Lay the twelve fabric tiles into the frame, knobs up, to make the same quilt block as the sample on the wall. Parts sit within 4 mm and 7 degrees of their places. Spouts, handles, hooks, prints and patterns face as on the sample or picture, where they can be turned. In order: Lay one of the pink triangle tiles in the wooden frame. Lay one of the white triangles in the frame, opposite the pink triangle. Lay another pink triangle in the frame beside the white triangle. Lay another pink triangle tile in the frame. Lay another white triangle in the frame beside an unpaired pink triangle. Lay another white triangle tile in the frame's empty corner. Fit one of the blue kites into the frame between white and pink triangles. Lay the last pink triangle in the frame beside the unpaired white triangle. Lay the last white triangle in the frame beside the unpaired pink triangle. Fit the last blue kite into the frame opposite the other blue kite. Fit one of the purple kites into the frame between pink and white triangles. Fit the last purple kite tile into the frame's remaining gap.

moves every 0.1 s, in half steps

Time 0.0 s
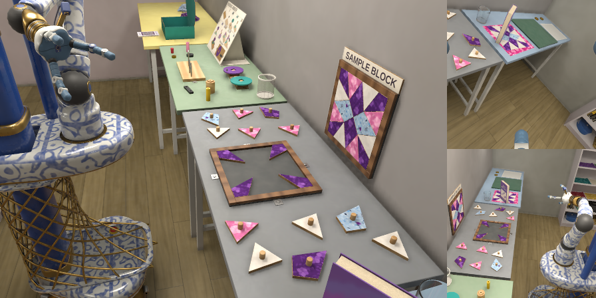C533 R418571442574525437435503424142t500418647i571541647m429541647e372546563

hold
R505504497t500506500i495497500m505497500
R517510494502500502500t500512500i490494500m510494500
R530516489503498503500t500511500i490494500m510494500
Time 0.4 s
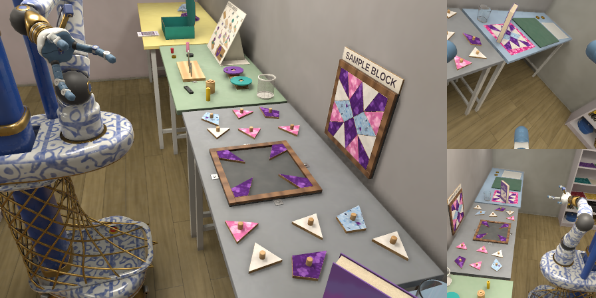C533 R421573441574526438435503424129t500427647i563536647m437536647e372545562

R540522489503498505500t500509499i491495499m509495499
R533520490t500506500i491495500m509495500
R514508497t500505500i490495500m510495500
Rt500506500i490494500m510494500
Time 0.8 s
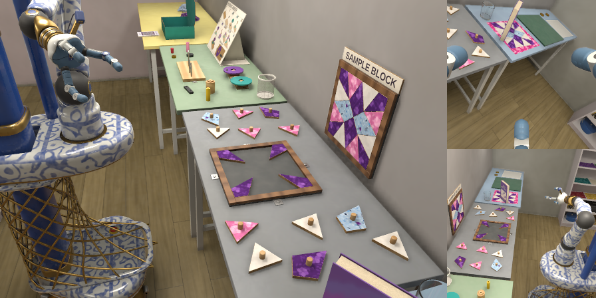C533 R426576440573528438435503424106t500436647i551530647m449530647e372543558

Rt500507500i490494500m510494500
Rt500508500i490494500m510494500
Rt500508500i490494500m510494500
Rt500508500i490494500m510494500
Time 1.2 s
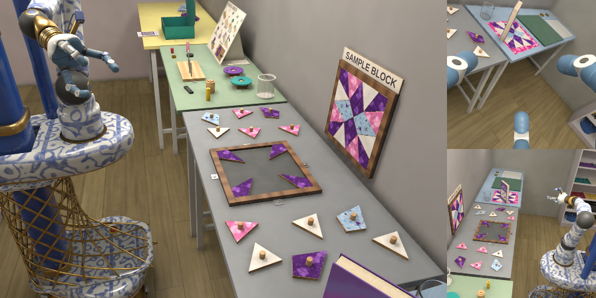C533 R426576440573528438435503424081t500446647i539523647m461523647e372543558

Rt500508500i490494500m510494500 B501498500
Rt500508500i489494500m511494500 B503490500
Rt500511500i489494500m511494500 B506478500
Rt500512500i489494500m511494500 B510466500
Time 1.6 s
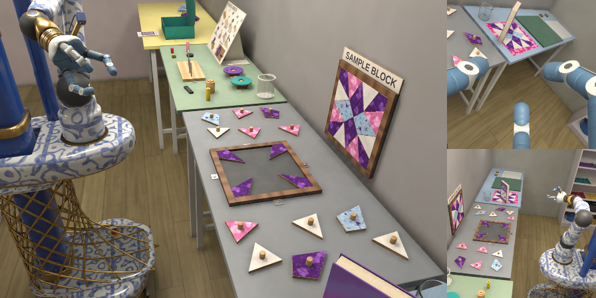C533 R429575434573528438435503424053t500458647i527515647m473515647e374543554

R503502495t500512500i490494500m510494500 B514456500
Rt500512500i495497500m505497500 B516448500
Rt500513500i497498500m503498500 B517443500
Rt500504500i497498499m503498499 B518442500
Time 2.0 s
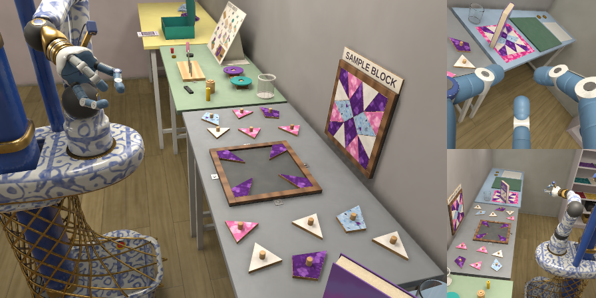C533 R442576413573528438435503424032t500474647i519511647m481511647e386543535

Rt500503498i493496497m507496497 B518443499
Rt500504500i499500500m501500500 B516449499
Rt500504499i498499499m502499499 B513456500
Rt500505499i496497498m504497498 B510465500
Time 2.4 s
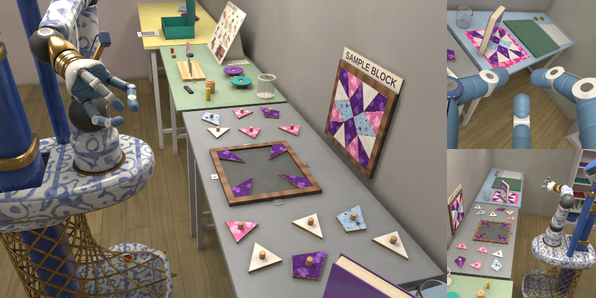C533 R455576394573528438435503424024t500477646i516509646m484509646e399543514

Rt500502501i502501501m498501501 B507476500
Rt500501501 B504489500
hold
hold
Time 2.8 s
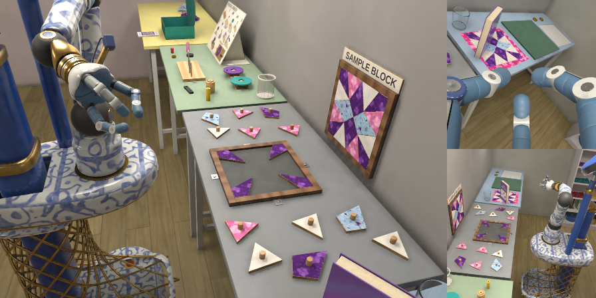C533 R457576390573528438435503424025t500479647i518510647m482510647e403543509

Ri501501500m499501500
hold
hold
hold
B502493500
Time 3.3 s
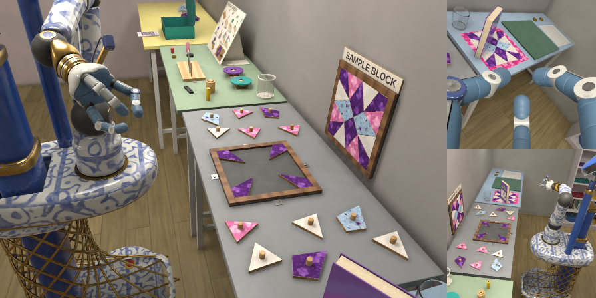C533 R457576390573528438435503424027t500479647i518511647m482511647e403543509

B506479500
B511466500
B513460500
B511463500
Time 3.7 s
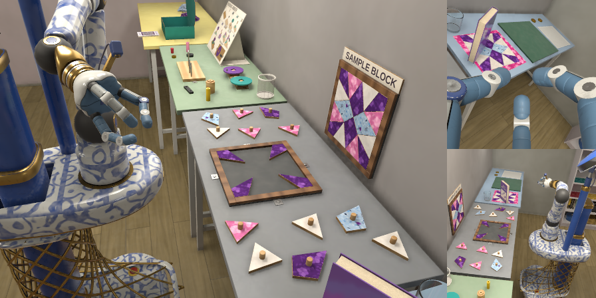C533 R464576378573529438435503424027t500479647i518511647m482511647e410543497

B507475500
hold
hold
hold
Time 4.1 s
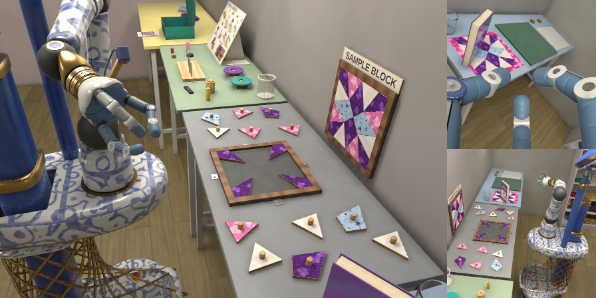C533 R467576373573528438435503424027t500479647i518511647m482511647e414543492

hold
hold
hold
hold
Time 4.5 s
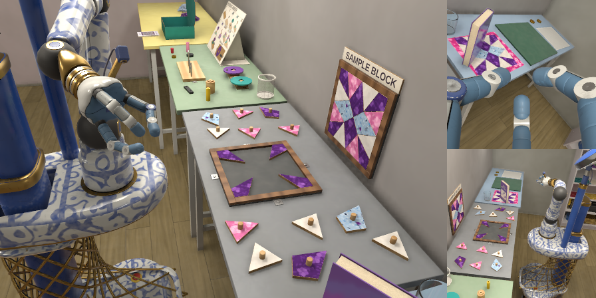C533 R467576373573528438435503424027t500479647i518511647m482511647e413543492

hold
R504502499
R513512495501500504500
R531528491504502507500e487490480
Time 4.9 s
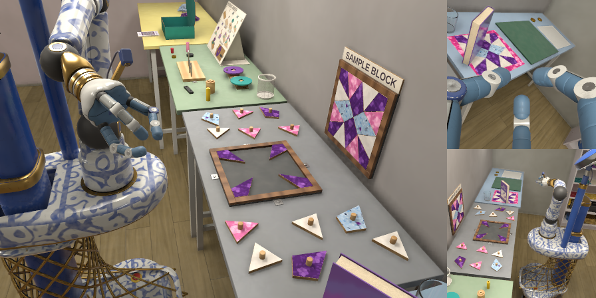C533 R470578372573530438435502424027t500479647i518511647m482511647e413543491

R551544490505502513500e479486470
R565560495504502519500e480482457
R578576507504502526500e482480449
R585588523503502530500e486480440
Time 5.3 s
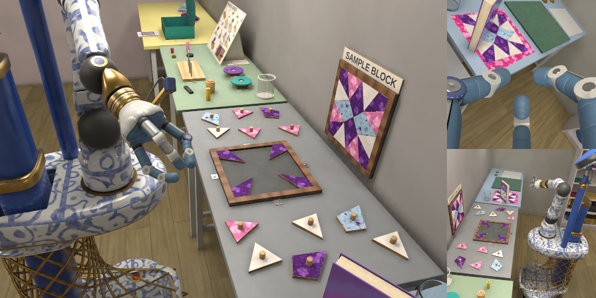C533 R485593373566544438434494425027t500479647i518511647m482511647e409539482

R586598544502500536500e495480433
R586604570501498539500e506480429
R588606605504498534500e523482429
R578612642511498530500e538484432
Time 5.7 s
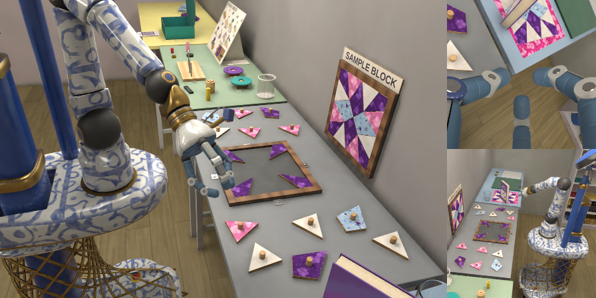C533 R503617392552561440438478424027t500479647i518511647m482511647e411535466

R553604660512498526500e548488440
R524590659508498525500e551494453
R498572642503496522500e550498468
R483554615500496518500e543500482
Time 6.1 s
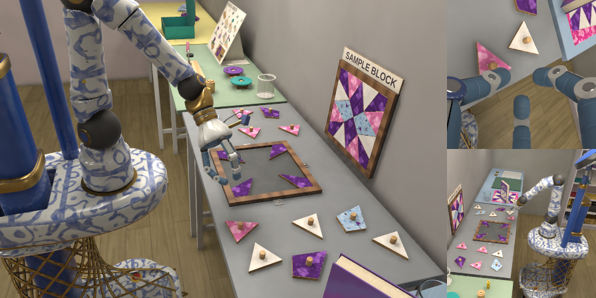C533 R507635425541571443445470422027t500479647i518511647m482511647e422533456

R478536581499496515500
R483522551498498511500
R492508520
hold
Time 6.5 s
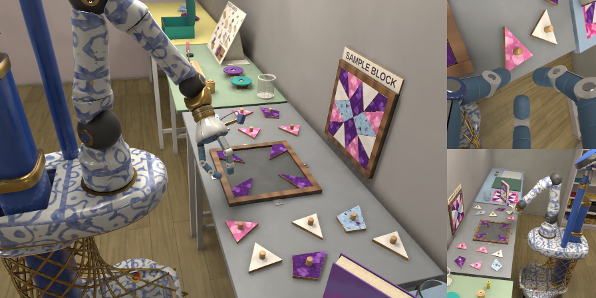C533 R504639435537573443447466422027t500479647i518511647m482511647e427533454

hold
hold
hold
R503508493
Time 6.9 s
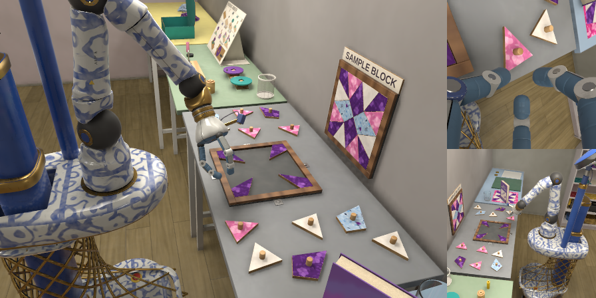C533 R504639434537573443447466422027t500479647i518511647m482511647e427533454

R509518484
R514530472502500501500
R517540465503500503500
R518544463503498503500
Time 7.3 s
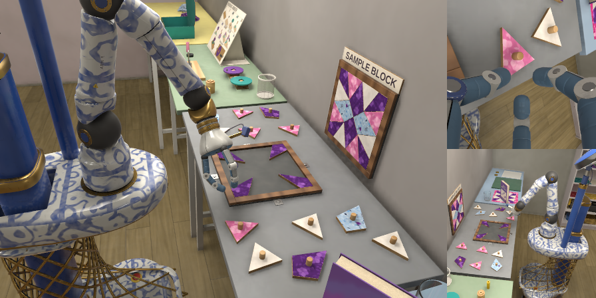C533 R507647428536575444448466422027t500479647i518511647m482511647e436535449

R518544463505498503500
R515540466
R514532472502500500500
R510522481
